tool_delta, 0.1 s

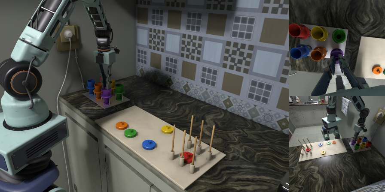R -194 444 1106, 0 100 0, 89 0 -46, 14. Base. Camera 560, 1 42 91, 100 -2 0

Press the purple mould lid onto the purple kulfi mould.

R499501512500499500496 B500500500
